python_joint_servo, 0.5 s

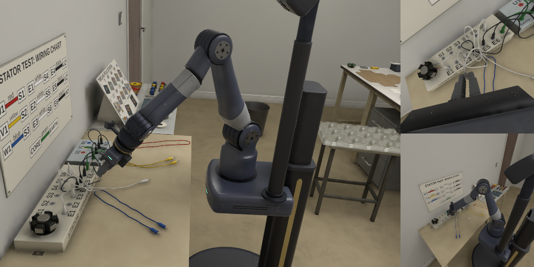R joints -33 32 95 -45 35 85, 536 200 162, 57 -12 -82, -30 -95 -6, 10. Torso joints 508. Base. Camera 274 1225 794, -4 -91 -42, -100 2 7
arm.servo_j([-0.575, 0.550, 1.662, -0.788, 0.618, 1.483])
arm.gripper.move(0.010)
torso.move(0.508)
base.move(0.000, 0.000, 0.000)

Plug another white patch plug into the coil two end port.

arm.servo_j([-0.499, 0.803, 1.516, -1.286, 0.367, 1.644])
arm.gripper.move(0.000)
